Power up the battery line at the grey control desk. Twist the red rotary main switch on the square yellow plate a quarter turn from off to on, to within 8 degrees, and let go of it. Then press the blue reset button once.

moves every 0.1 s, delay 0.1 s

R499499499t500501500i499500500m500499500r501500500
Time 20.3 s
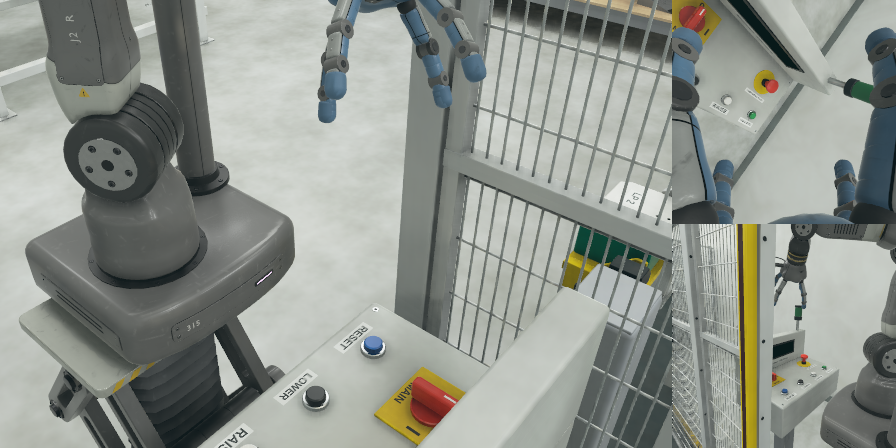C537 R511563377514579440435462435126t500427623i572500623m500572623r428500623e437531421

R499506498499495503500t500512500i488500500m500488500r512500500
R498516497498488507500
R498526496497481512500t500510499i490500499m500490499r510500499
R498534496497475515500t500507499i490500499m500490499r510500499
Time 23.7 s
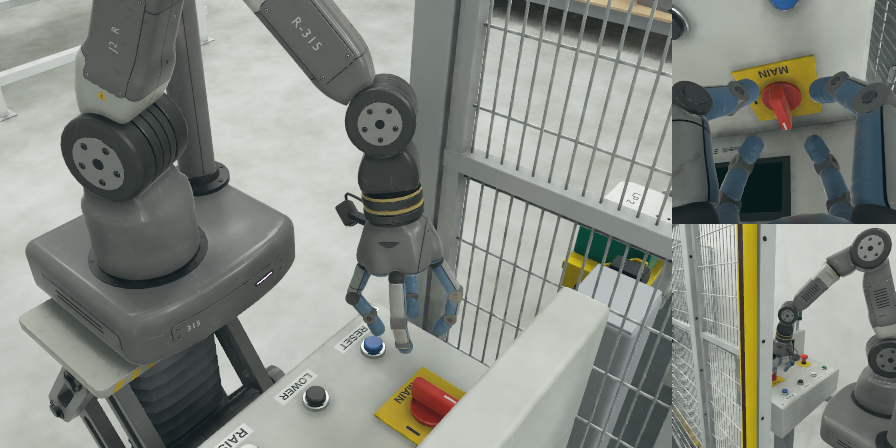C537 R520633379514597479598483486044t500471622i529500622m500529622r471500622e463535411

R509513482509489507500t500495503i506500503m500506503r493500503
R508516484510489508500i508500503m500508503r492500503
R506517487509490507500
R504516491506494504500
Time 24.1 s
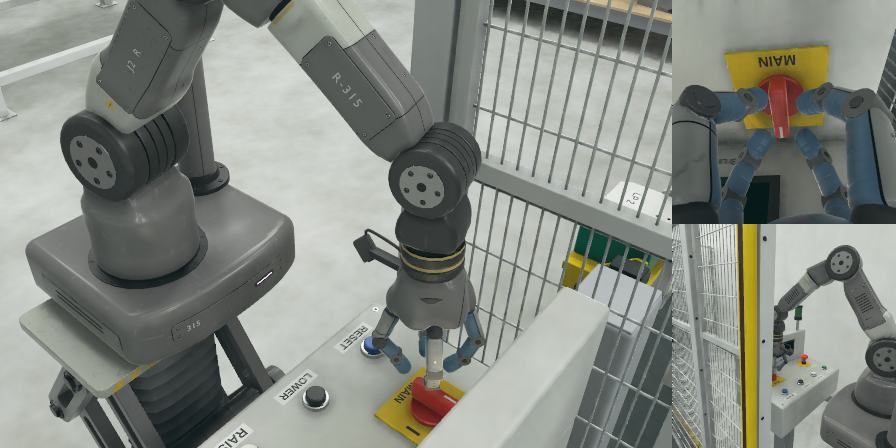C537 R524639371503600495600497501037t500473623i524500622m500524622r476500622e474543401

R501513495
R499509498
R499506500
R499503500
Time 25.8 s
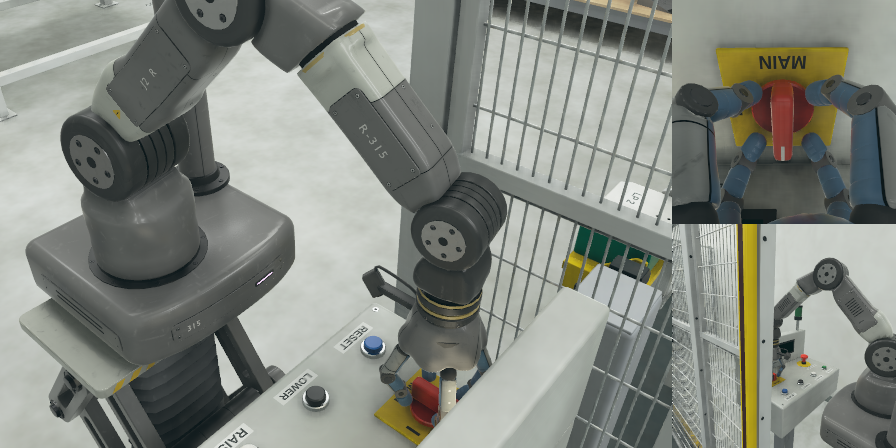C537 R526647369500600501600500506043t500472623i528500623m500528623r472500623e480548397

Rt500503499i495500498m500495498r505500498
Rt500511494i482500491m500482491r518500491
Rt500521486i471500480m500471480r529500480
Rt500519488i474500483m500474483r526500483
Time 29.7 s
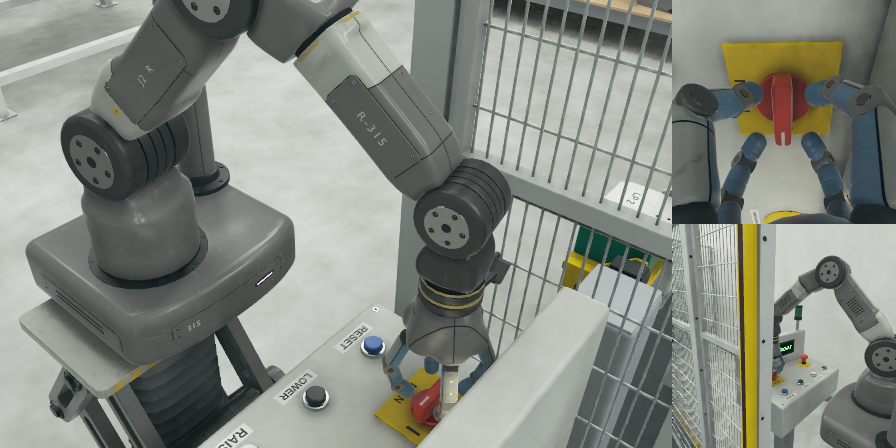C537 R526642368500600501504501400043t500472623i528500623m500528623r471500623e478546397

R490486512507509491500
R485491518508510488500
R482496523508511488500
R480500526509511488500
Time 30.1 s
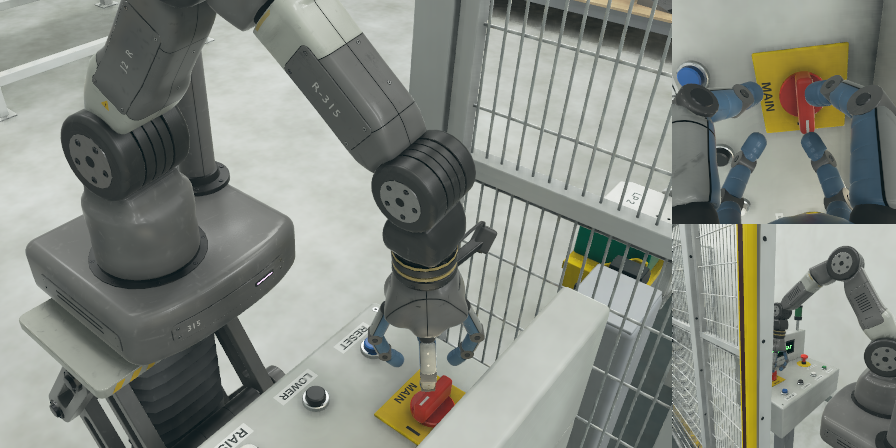C537 R522636374512599508494509401043t500472623i528500623m500528623r471500623e469540401

R480503528509511488500
R481506526508511488500
R483509522508511488500
R487510516509510488500
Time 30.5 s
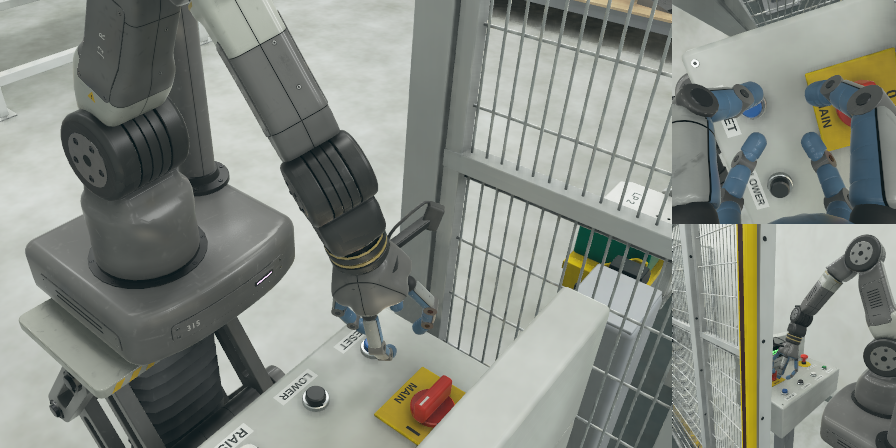C537 R514638386532593517480524405043t500472623i528500623m500528623r471500623e459535405

R492509510508510489500
R496505505504506493500
R498501501501502497500
R499499500
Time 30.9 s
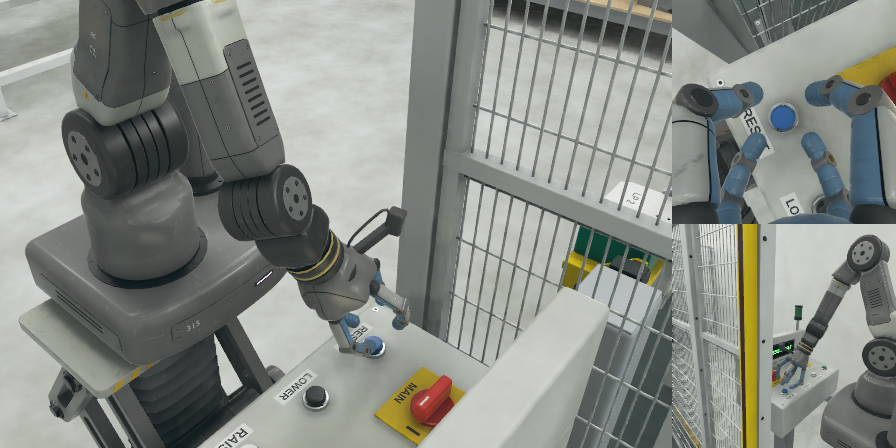C537 R511642391548585521472537411043t500472623i528500623m500528623r471500623e458535404

hold
hold
Rt500504501i498500502m500499502r502500502
Rt500523500i495500505m500498505r505500505
Rt500539494i491500507m500494506r509500507
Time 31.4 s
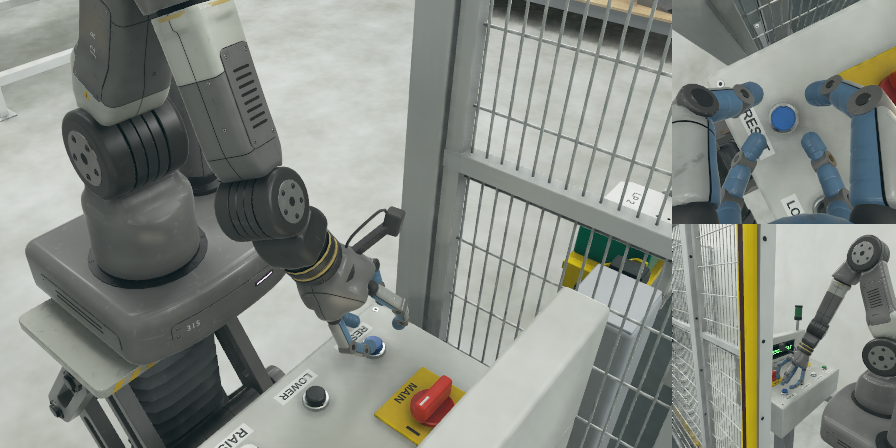C537 R511642391549585521472537411043t500472624i528500623m500528624r471500624e458535404

Rt500545485i494500506m500489505r506500505
Rt500529488i493500502m500490502r507500502
Rt500514492i496500500m500493500r504500500
Ri495500499m500498500r504500500
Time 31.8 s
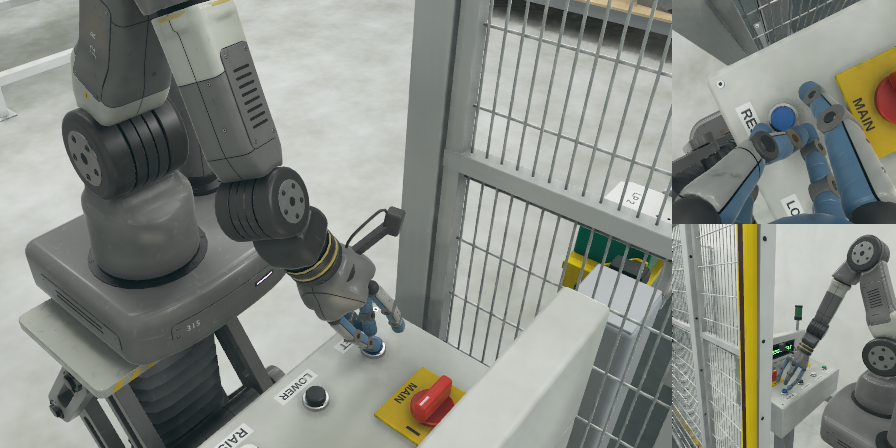C537 R511642391549585521472537411000t500517615i523500631m500523631r477500631e458535404

Rt500502498i495500497m500492497r505500497
Rt500494504i493500488m500490487r507500488
Rt500489506i495500472m500492471r504500473
Rt500487507i504500466m500496464r495500466
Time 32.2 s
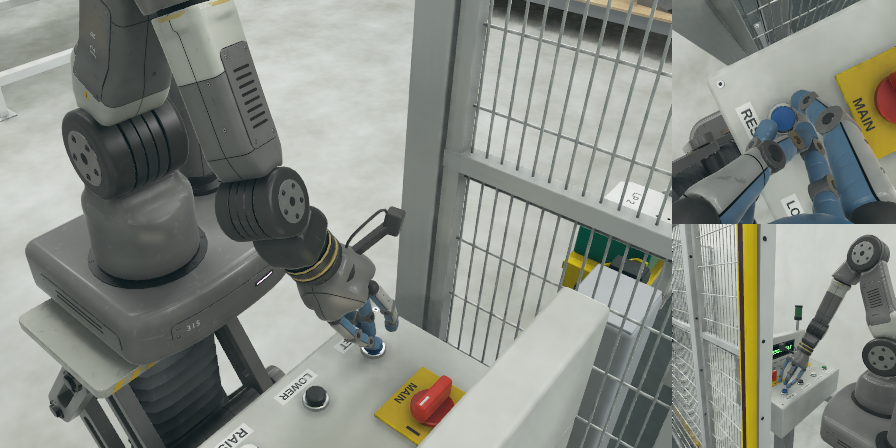C537 R511642391549585521472537411000t500517615i514500627m500520629r486500627e458535404

Rt500482509m500498469r491500474
Rt500487506i507500488m500497479r493500486
Rt500495501i505500497m500503493
Rt500499500i503500497m500502497r498500498
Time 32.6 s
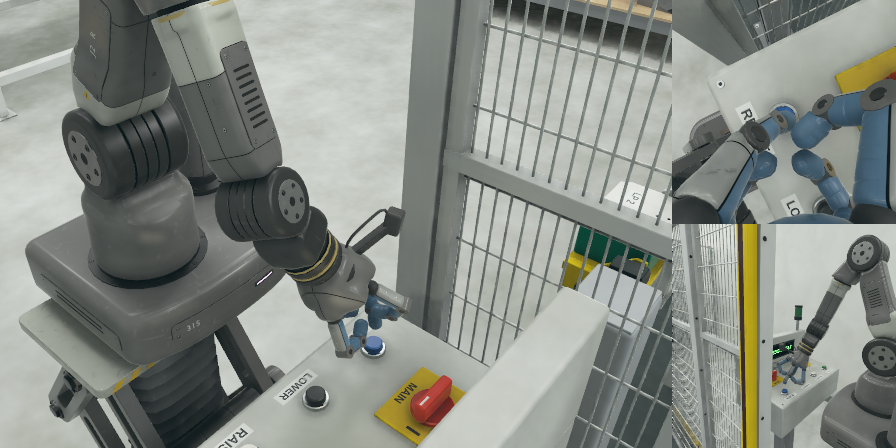C537 R511642391549585521472537411003t500501623i517500594m500518594r482500593e458535404

Rr499500499
R499501500
R499503500
R499504501
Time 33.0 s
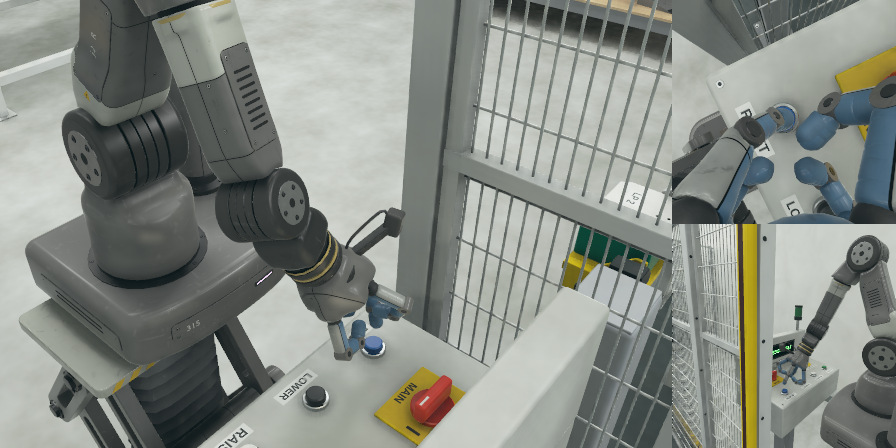C537 R511642391549585521472537411006t500500623i520500591m500520591r481500591e458535404

R499505501
R499505500
R498504500
R498504501
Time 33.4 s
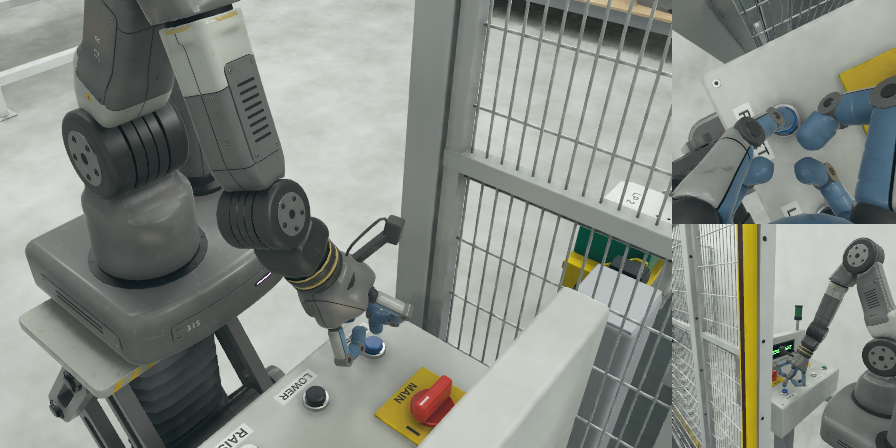C537 R511645391549585521472537411006t500500623i520500591m500520591r481500591e460536402

R499504501
R499504500
R499504500
R499503500
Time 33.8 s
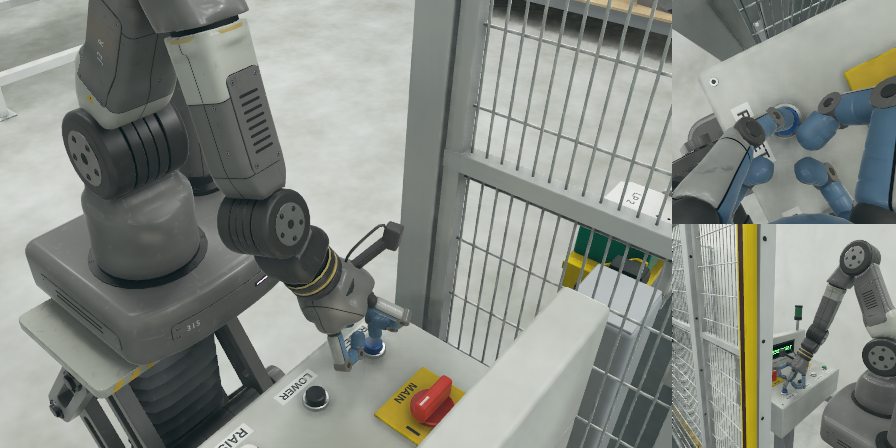C537 R511647391549585521473538411006t500500623i520500591m500520591r481500591e461537400

R499503500
R499503500
R499502500
R499502500
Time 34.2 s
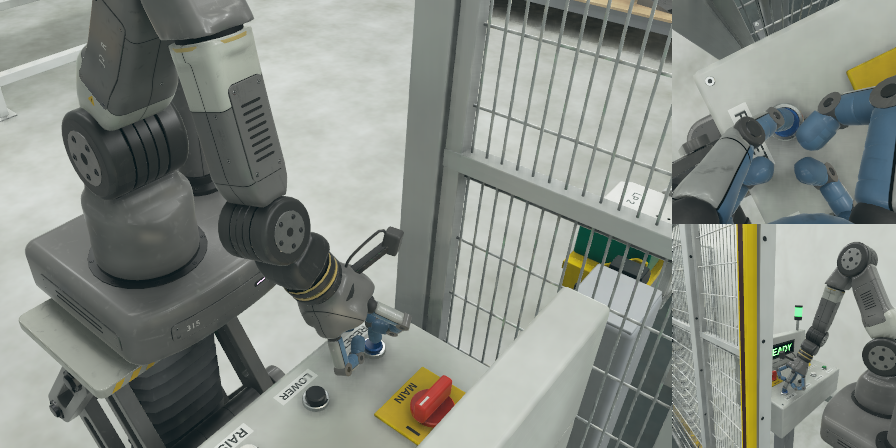C537 R511649391549585521473538411006t500500623i520500591m500520591r481500591e463538399

R499502500
R499499500
hold
hold
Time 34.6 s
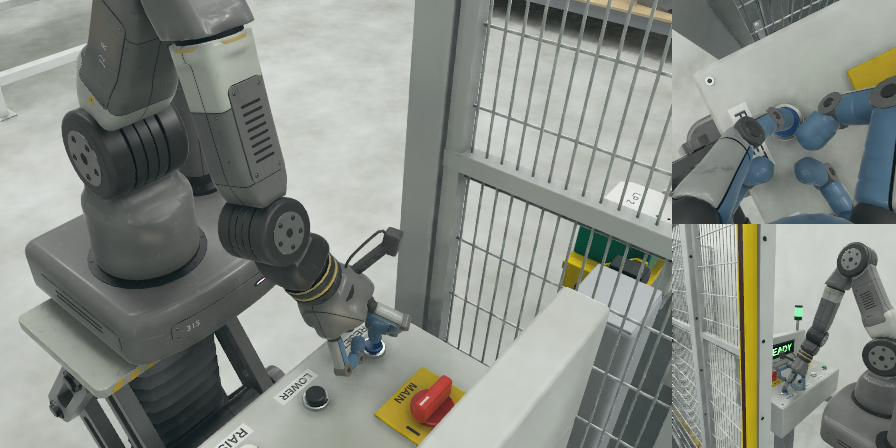C537 R511649391549585521473538411006t500500623i520500591m500520591r481500591e463538399

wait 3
R499489500t500500501
R499476500
R496462499
R493452497t500500499
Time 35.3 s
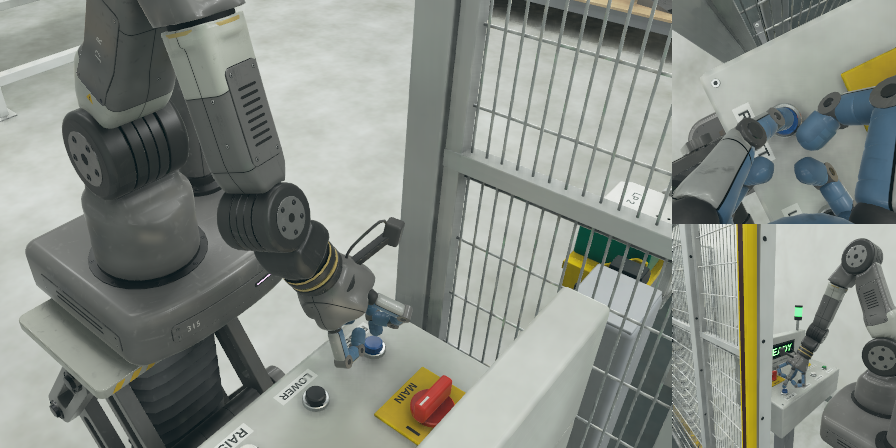C537 R511644391549585521472537411006t500500624i520500591m500520591r481500591e459536403

R491451497
R492457498
R496474498
hold
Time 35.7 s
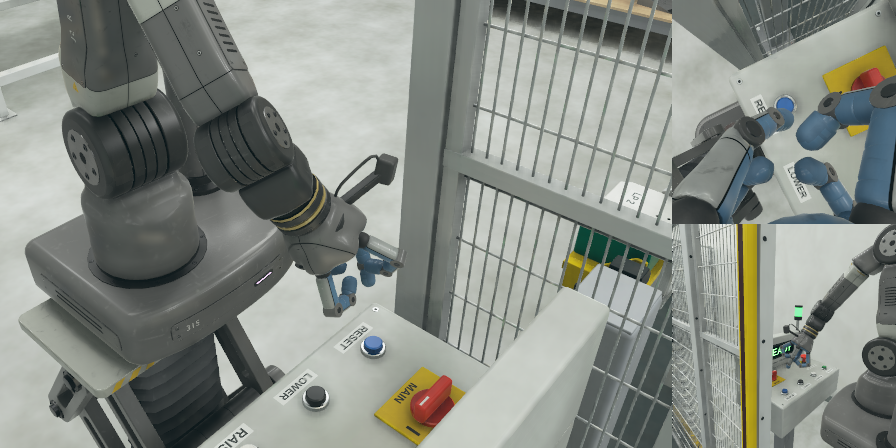C537 R508624390549585520472537411006t500500623i520500591m500520591r481500591e444531416

R500498499
hold
Rt500500501i500500501m500500501
Rt500489505i503500510m500503510r497500510
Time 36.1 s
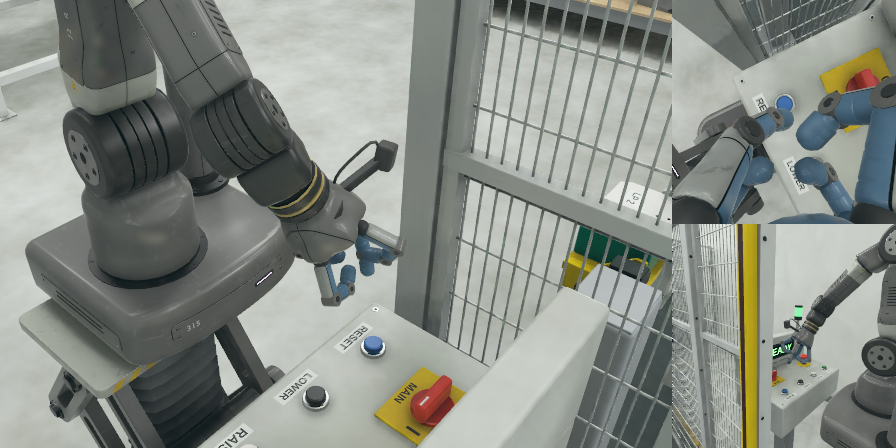C537 R508622390549585521472537411006t500500623i520500591m500520591r481500591e443531417

Rt500466508i517500526m500517526r483500526
Rt500446504i539500531m500539531r461500531
Rt500444497i547500521m500546521r453500521
Rt500460492i533500507m500533507r467500507
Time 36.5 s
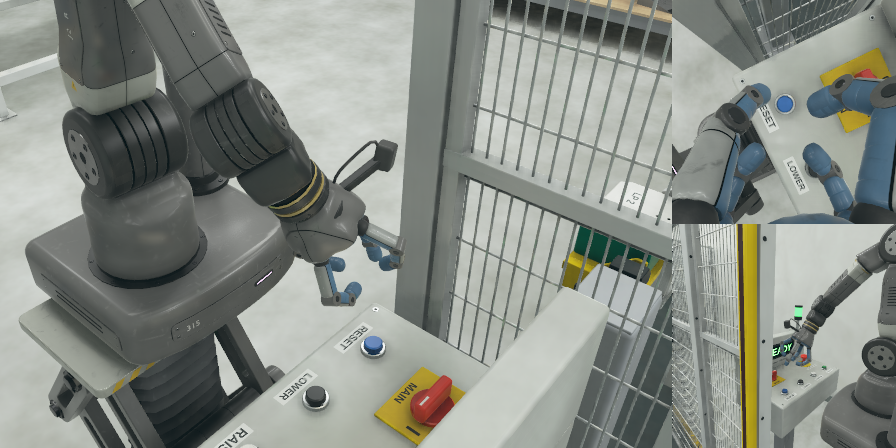C537 R508622390549585521472537411055t500468631i536500617m500536617r464500617e443531417

Rt500479493i518500499m500518499r481500499
hold
Rm500504499r496500499
hold
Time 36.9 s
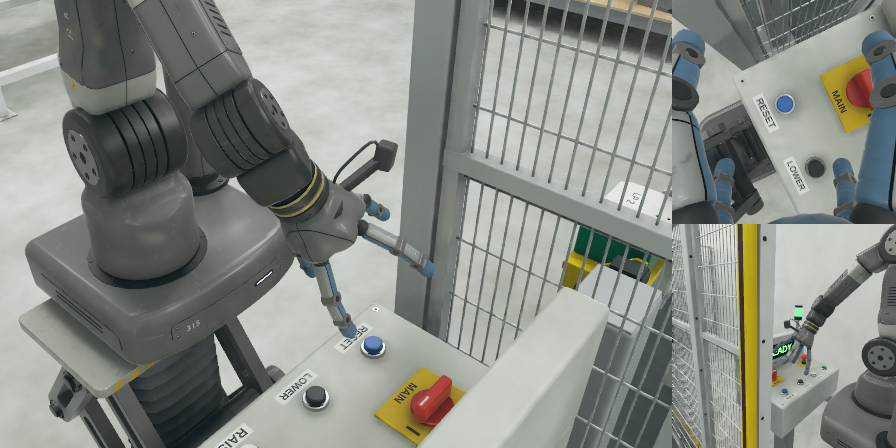C537 R508622390549585521472537411126t500428623i571500624m500571624r428500624e443531417

hold
hold
hold
hold
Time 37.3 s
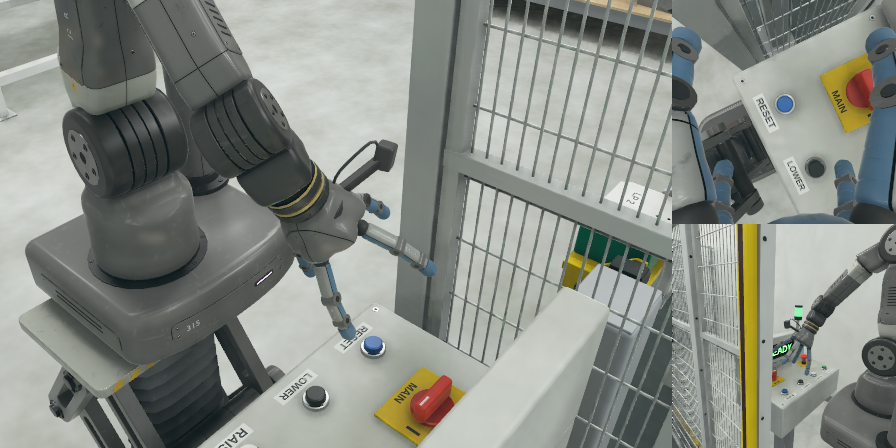C537 R508622390549585521472537411126t500427623i573500623m500572623r427500623e443531417

hold
hold
hold
